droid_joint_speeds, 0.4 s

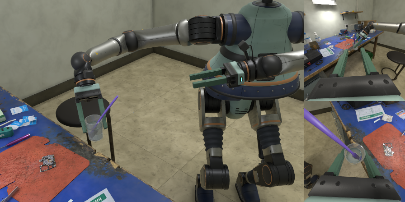R joints 120 119 -111 86 -69 64 -53, 337 -618 60, 69 19 -70, 27 -96 0, 54. L joints 100 -3 -104 98 -25 -12 -54, 324 -301 205, 2 -99 -16, -100 -2 1, 40. Torso joints 201. Camera 1141 -472 638, -85 4 -52, 6 100 -2

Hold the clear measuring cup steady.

[0.12, -0.32, -0.17, -0.77, 0.28, 0.15, -0.47, 0.38, 0.00, 0.00, 0.00, 0.00, 0.00, 0.00, 0.00, 0.51, 0.000]
